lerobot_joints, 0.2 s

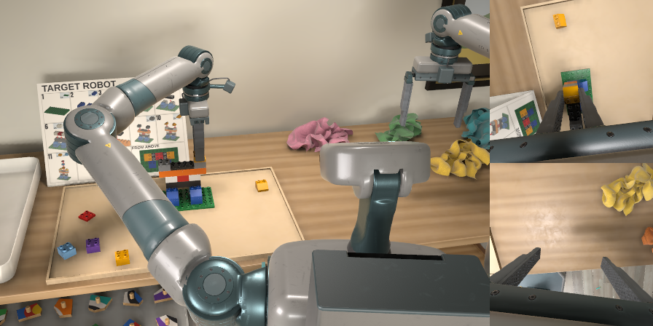R joints 134 29 -121 71 -53 97 -146, 654 -260 259, 0 0 -100, 0 -100 0, 128. L joints 118 45 -104 85 108 -98 -39, 642 340 150, 1 0 -100, -97 -22 -1, 30. Torso joints 447. Base. Camera -571 167 859, 85 3 -52, 4 -100 1
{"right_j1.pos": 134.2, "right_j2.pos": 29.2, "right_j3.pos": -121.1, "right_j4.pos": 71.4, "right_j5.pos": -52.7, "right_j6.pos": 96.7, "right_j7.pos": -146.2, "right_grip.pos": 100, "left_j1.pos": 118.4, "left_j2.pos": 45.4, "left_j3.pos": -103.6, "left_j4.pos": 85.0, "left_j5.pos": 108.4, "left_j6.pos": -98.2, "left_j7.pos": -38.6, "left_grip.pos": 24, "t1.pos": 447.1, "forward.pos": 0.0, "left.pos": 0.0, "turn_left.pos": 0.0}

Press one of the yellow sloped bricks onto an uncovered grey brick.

{"right_j1.pos": 134.2, "right_j2.pos": 29.1, "right_j3.pos": -121.1, "right_j4.pos": 71.3, "right_j5.pos": -52.7, "right_j6.pos": 96.8, "right_j7.pos": -146.2, "right_grip.pos": 100, "left_j1.pos": 118.2, "left_j2.pos": 45.5, "left_j3.pos": -103.7, "left_j4.pos": 85.0, "left_j5.pos": 108.4, "left_j6.pos": -98.1, "left_j7.pos": -38.6, "left_grip.pos": 0, "t1.pos": 447.0, "forward.pos": -0.1, "left.pos": 0.0, "turn_left.pos": 0.0}
